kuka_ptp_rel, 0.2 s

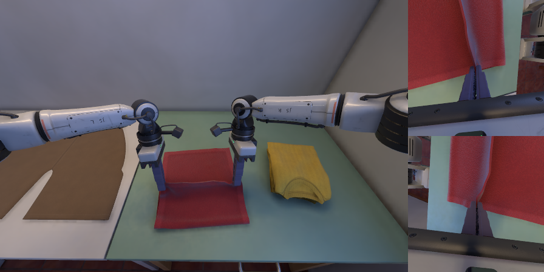R joints 90 17 -112 74 -66 82 -46, 435 -94 862, -36 -1 -93, 93 12 -35, 3. L joints 80 37 -96 90 -79 86 -30, 404 161 860, -35 -9 -93, -93 -13 36, 3. Torso joints 389. Base. Head 3 45. Camera 151 4 1360, 71 4 -71, 5 -100 0

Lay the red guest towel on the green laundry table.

R: PTP_REL {A1 -2.46, A2 -2.68, A3 -0.04, A4 -6.69, A5 0.55, A6 1.54, A7 -3.47}
R: GRIP(0.0)
L: PTP_REL {A1 -1.39, A2 -2.04, A3 -0.08, A4 -5.26, A5 0.78, A6 0.53, A7 -3.26}
L: GRIP(0.0)
